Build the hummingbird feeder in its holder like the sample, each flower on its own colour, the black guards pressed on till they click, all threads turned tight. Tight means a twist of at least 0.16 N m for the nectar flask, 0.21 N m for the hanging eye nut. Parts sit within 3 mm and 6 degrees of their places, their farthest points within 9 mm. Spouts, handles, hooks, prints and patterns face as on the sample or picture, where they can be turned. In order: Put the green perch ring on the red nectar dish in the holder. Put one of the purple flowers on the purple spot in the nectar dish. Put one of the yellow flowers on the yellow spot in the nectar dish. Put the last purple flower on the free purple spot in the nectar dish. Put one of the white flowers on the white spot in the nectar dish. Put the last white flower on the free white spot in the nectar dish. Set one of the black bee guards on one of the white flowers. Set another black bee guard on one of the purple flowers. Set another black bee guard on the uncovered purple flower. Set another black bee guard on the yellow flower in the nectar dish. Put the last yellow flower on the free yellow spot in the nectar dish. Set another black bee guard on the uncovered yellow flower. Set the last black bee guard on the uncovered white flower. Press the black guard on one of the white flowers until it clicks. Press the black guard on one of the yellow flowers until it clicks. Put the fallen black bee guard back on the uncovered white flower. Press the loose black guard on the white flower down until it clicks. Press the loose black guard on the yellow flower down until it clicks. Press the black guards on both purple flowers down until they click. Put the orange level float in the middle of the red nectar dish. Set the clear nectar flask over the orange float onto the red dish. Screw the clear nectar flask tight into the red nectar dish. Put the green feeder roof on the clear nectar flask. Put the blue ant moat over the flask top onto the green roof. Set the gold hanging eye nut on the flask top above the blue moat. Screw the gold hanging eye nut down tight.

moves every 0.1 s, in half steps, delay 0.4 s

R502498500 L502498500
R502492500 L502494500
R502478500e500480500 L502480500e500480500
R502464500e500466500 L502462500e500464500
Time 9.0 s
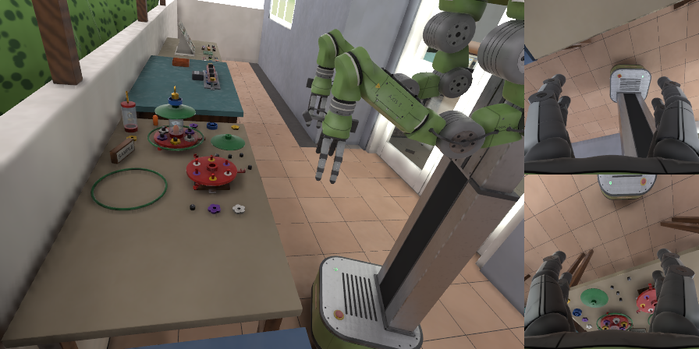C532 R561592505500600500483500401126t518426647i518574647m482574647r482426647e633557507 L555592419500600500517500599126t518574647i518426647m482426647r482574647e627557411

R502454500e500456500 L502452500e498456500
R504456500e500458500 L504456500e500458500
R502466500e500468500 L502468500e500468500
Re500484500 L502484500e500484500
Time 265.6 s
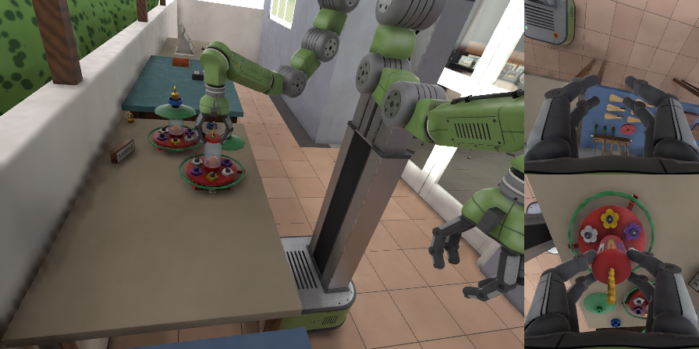C532 R473608467500600500400500490041t519472646i518528646m482529646r482471646e533564512 L588580322500600500538500407036t518526647i518474647m482474647r482526647e584539396

Rt500499500i500501500m500501500r500499500
R504500502500494500500t500499500i500502500m500502500r500499500
R502500502500456500500t500498500i500502500m500502500r500498500
R502500502500416500500t500497500i500502500m500502500r500498500
R502500502500394500500t500495500i500504500m500505500r500495500
R502498502500388500500i500504500
R502498502500388500500m500503500
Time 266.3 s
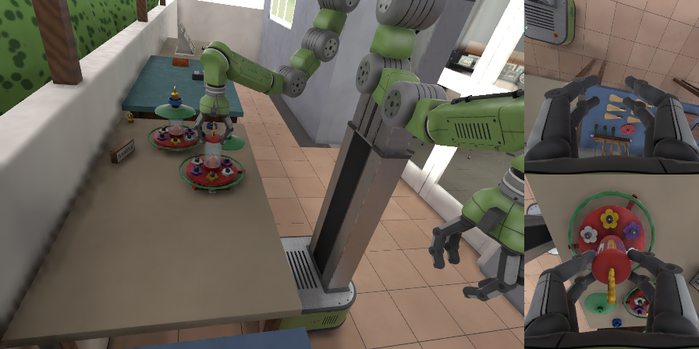C532 R473608467500600500401500489045t519470646i518531646m482531646r482469646e533564512 L588580322500600500538500407036t518526647i518474647m482474647r482526647e584539396

R502498502498388500500
R502498502498390500500e502484500
R502498502500388500500
R502498502500388500500
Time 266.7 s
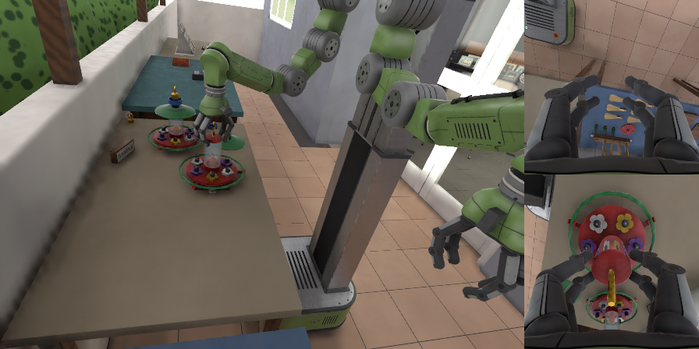C532 R473608467500600500429500430053t519465646i518534646m482535646r482466646e533563512 L588580322500600500538500407036t518526647i518474647m482474647r482526647e584539396

R502498502500388500500
R502498502500390500500
R502498502500388500500
R502498502500388500500
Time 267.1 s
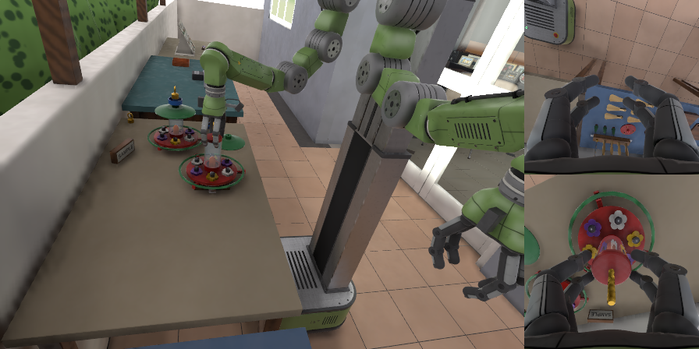C532 R473608467501600500500500400055t519464646i518535646m482536646r482464646e533561512 L588580322500600500538500407036t518526647i518474647m482474647r482526647e584539396

R502500502500388500500
R502498502498390500500
R502498502498390500500
R502498504500388500500
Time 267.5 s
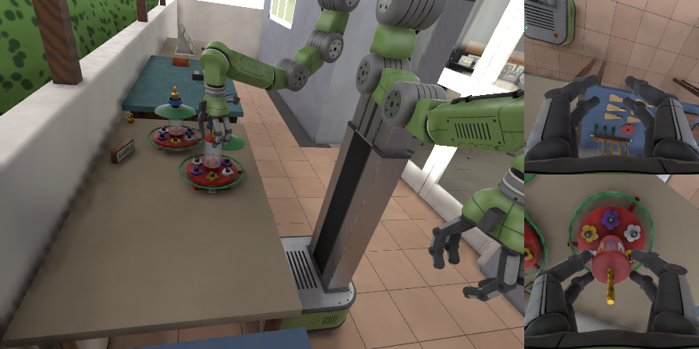C532 R473607467501600501571500430055t519464646i518535646m482536646r482464646e533558512 L588580322500600500538500407036t518526647i518474647m482474647r482526647e584539396

R502498502500388502500
R502498502500388502500
R502498502500388500500
R502498502500388500500
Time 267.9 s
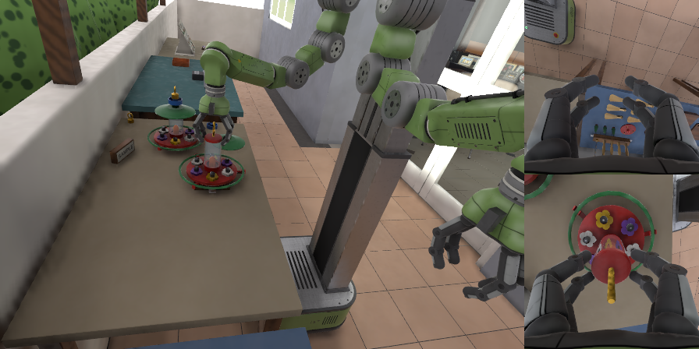C532 R473608467501600500600499501055t519464646i518535646m482536646r482464646e534556512 L588580322500600500538500407036t518526647i518474647m482474647r482526647e584539396

R502498502500390500500
R502498502500390500500
R502498502498388500500
R502498504500388500500
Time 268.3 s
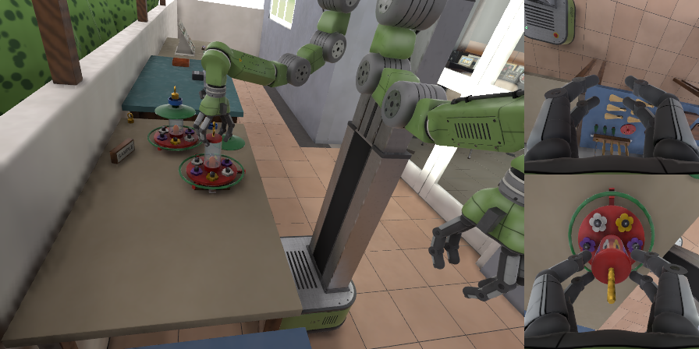C532 R473607467500600501569500572055t519464646i518535646m482536646r482464646e534554512 L588580322500600500538500407036t518526647i518474647m482474647r482526647e584539396

R502498504500396500500
R502498502500432500500
R502500502
hold
